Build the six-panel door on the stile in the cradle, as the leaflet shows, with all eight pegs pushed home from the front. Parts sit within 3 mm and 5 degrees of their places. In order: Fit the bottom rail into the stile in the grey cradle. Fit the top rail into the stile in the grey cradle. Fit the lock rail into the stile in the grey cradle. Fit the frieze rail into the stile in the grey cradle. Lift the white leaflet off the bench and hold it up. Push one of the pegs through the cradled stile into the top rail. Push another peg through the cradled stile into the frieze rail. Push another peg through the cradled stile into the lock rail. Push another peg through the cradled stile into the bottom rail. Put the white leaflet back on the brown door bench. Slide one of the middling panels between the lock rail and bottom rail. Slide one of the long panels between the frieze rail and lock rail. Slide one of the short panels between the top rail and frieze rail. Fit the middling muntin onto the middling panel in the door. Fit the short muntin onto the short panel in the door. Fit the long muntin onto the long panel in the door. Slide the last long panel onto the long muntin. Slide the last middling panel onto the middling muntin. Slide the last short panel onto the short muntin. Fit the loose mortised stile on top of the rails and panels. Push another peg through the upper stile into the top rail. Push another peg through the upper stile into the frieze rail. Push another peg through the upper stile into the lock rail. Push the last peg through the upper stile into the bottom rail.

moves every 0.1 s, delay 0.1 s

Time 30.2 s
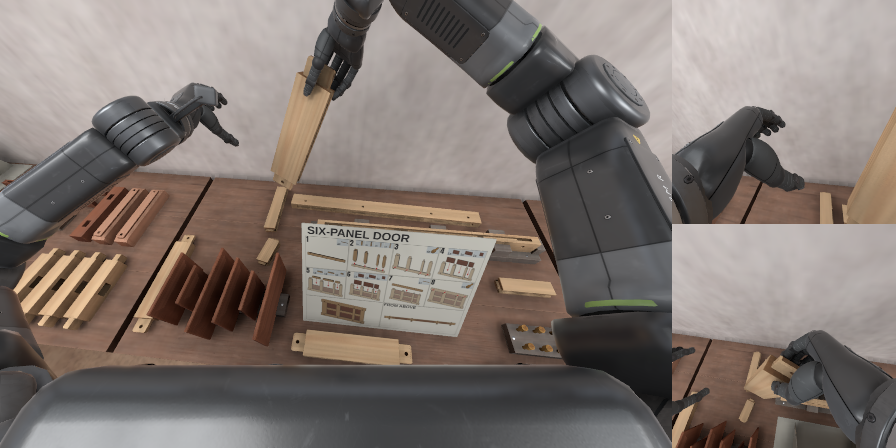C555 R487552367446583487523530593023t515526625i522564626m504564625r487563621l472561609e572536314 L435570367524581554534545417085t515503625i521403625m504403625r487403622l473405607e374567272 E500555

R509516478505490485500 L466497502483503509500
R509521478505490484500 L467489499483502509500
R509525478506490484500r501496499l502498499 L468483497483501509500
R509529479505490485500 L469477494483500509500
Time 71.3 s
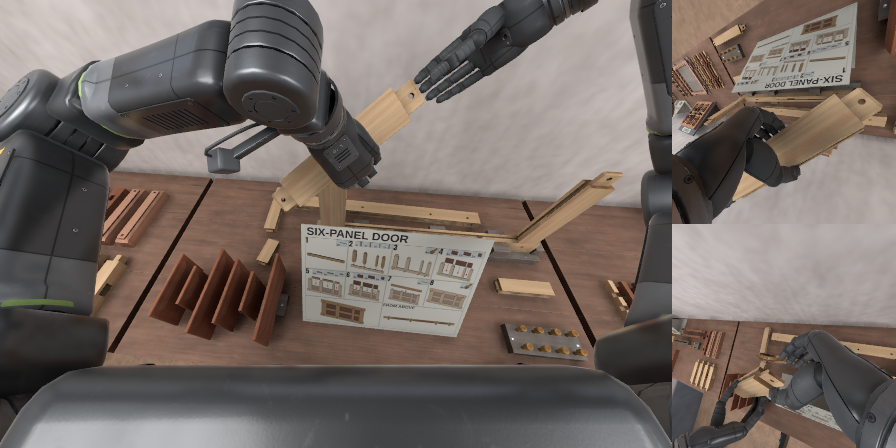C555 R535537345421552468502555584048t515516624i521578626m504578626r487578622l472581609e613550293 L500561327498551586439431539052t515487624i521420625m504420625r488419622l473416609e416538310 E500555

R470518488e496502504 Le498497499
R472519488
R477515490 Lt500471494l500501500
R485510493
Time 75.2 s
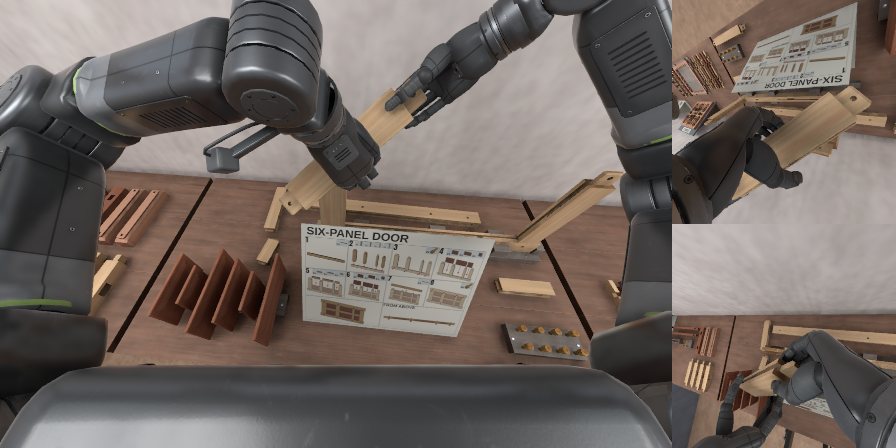C555 R521545339422554469506557582023t516527624i520564625m504564625r487563622l473561609e610551296 L500561327498551586439431539073t515496624i521409625m504409625r487410622l472409608e416537310 E500555

hold
Lm500501500
hold
Lm500502500
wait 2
L500494489m499501500
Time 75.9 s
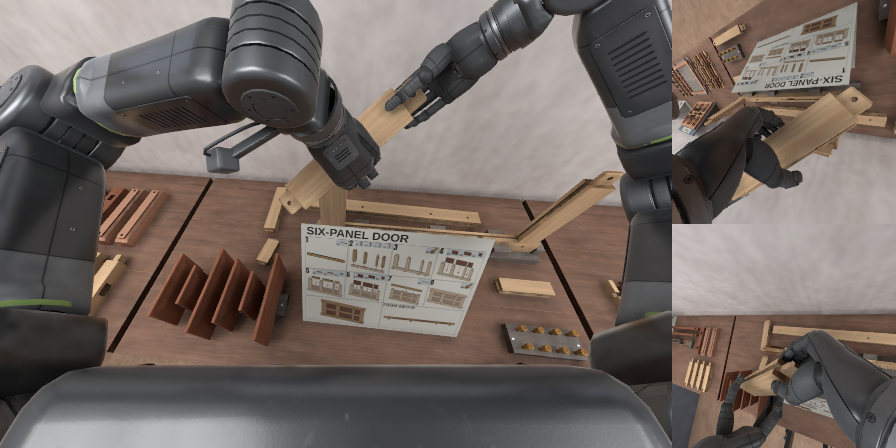C555 R521545339422553469506557582023t516526624i521564626m504564625r487563622l472561609e610551296 L500561327498551586439431539071t515496624i521409625m504410625r487410622l472409608e416537310 E500555

L500487478
L500481468
R502498499500499499500 L500481465i500501500
R512492505503497496500 L500485472m501500500
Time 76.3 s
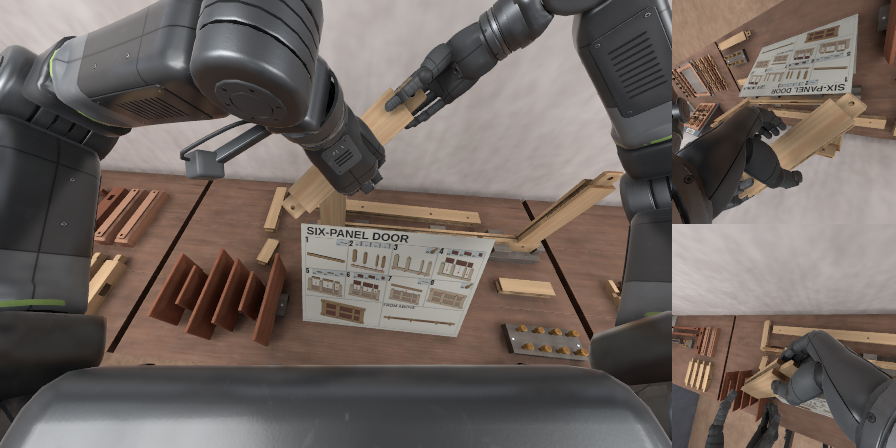C555 R521545339422553468506557582023t516526624i521564626m504564625r487563622l472561609e610551296 L500556320498551586439431539070t515496624i521409625m503411625r488410622l472409608e418533310 E500555

R522485510507495491500 L500492484i500501500
R526482512510493488500t499528490l500499500 L500497493
R523483510511493486500
R519491508511494485500
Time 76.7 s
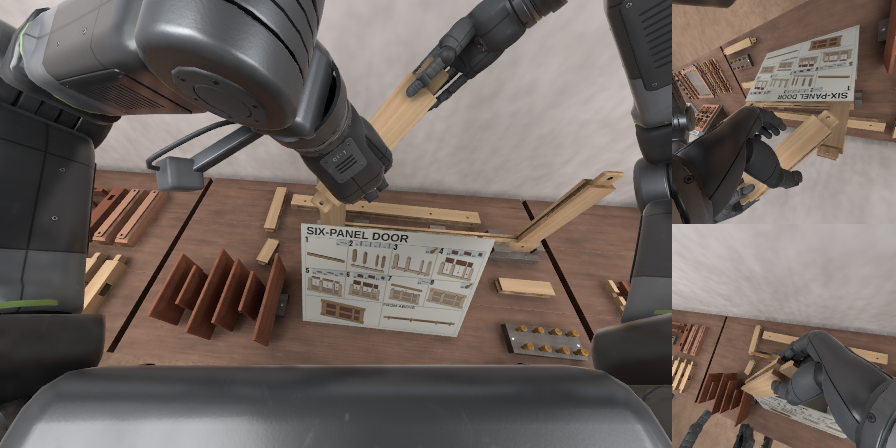C555 R530540344432567469506547588023t515526624i521564626m504564625r487563622l472561610e610546297 L500552312498551586439431539070t515496624i521410625m504411625r488410622l472409608e421528309 E500555

R516500506510495484500
R515510503510495484500
R515517502510494484500
R514525501510495484500
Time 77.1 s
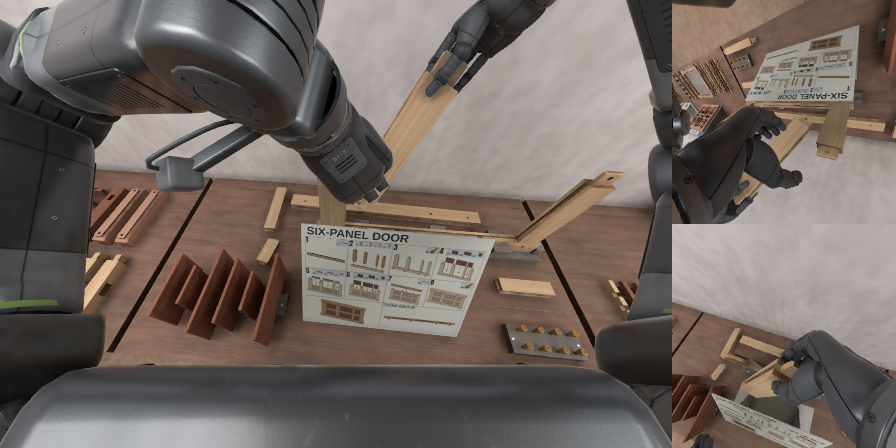C555 R538542346451584476508532594023t515526624i521564626m504564625r487563622l472561610e609542297 L500552312498551586439431539070t515496624i521410625m504411625r488410622l472409608e421528309 E500555

R513530500509495484500
R511536499509495484500
R511541499509495483500
R509545498509496484500
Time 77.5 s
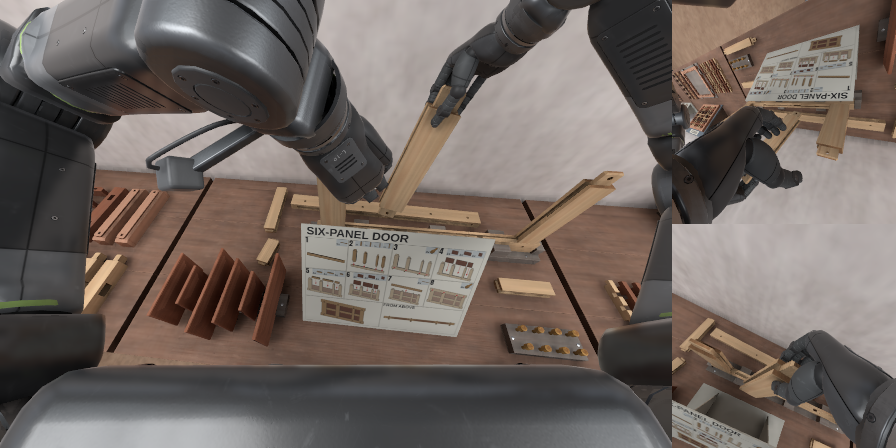C555 R544555347474595485507517598023t515526624i521564626m504564625r487563622l472561610e613545294 L500552312498551586439431539070t515496624i521410625m504411625r488410622l472409608e421528309 E500555

R508548497508496484500e510514490
R505549497506497488500e508515491
R502545498504498492500e506516493
R500528499e503510496 L499500499
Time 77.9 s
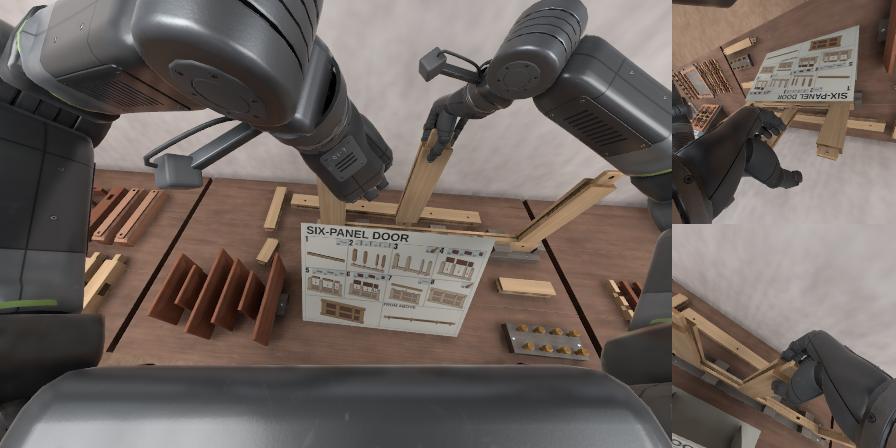C555 R548572347492600494504506600023t515526624i521564626m504564625r487563622l472561610e616550290 L500551312498551586439431539070t515496624i521410625m504411625r488410622l472409608e421528309 E500555

R499510499
hold
hold
hold
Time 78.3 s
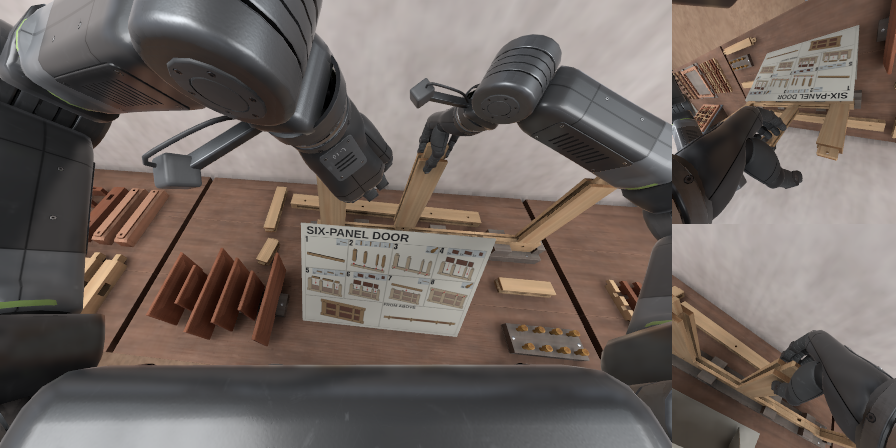C555 R548579347495600496503505600023t515526624i521564626m504564625r487563622l471561610e617553289 L500551312498551586439431539070t515496624i521410625m504411625r488410622l472409608e421528309 E500555

hold
Rt499528490l502499499
hold
hold
R500501502
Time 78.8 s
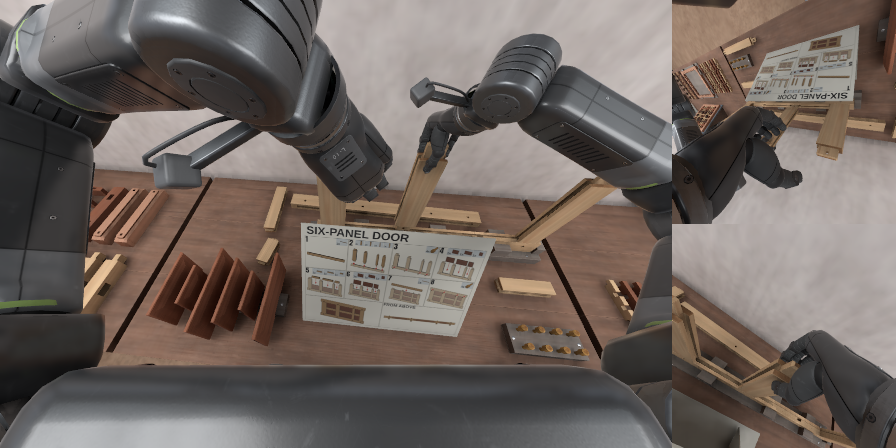C555 R548579347495600496503505600023t515526624i521564626m504564625r487563622l472561609e617553289 L500551312498551586439431539070t515496624i521410625m504411625r488410622l472409608e421528309 E500555

R502503504500501499500
R502505503
R500505501
R499506499
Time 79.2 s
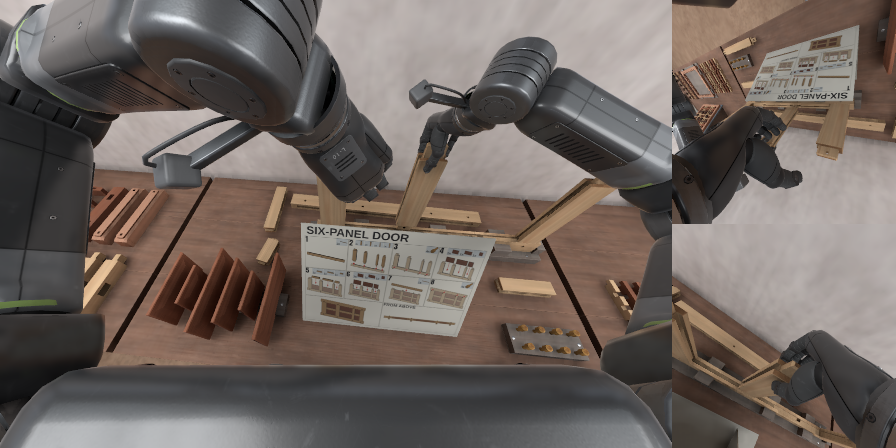C555 R549581348496600496504505600023t515526624i521564626m504564625r487563622l472561609e617553289 L500551312498551586439431539070t515496624i521410625m504411625r488410622l472409608e421528309 E500555

R499506499
R499504499
hold
hold
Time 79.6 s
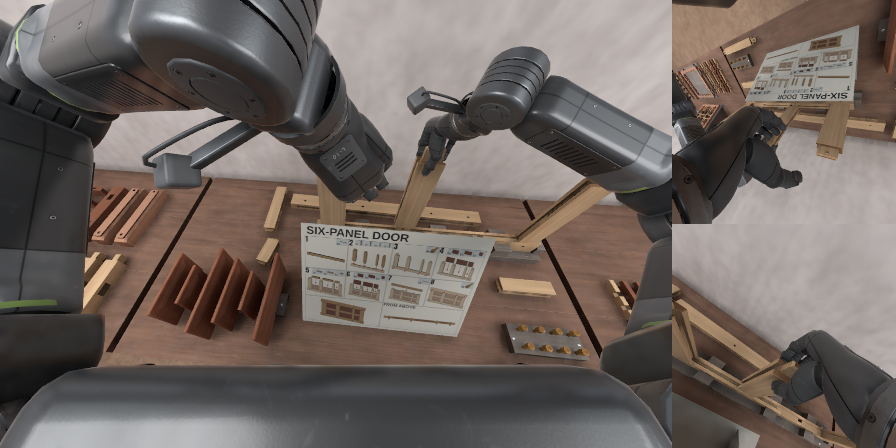C555 R549583348496600496504505600023t515526624i521564626m504564625r487563622l472561609e617554289 L500551312498551586439431539070t515496624i521410625m504411625r488410622l472409608e421528309 E500555

R500500499
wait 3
R498500499
R498501499
R498505499501500500500
R498509498
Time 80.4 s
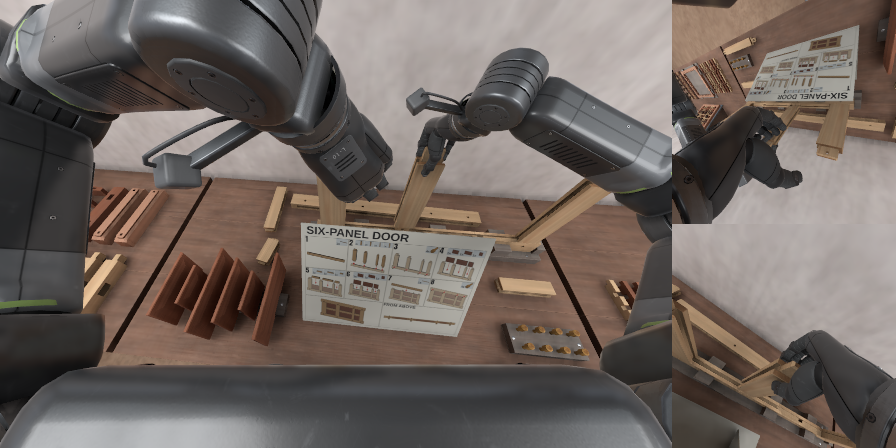C555 R549583348496600496504505600023t515526624i521564626m504564625r487563622l472561609e617554289 L500551312498551586439431539070t515496624i521410625m504411625r488410622l472409608e421528309 E500555

R498513497501501500500
R499514497
R499512497501500500500
R499509497501500500500t498528490i500485495r500497499l501500500
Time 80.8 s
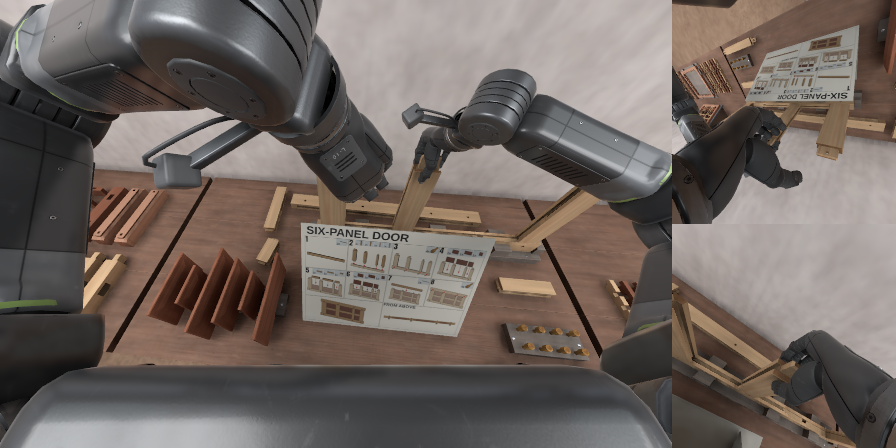C555 R548588348495600497505503600023t515526624i521564626m504564625r487563622l472561609e618557288 L500551312498551586439431539070t515496624i521410625m504411625r488410622l472409608e421528309 E500555

R499505498
hold
hold
hold
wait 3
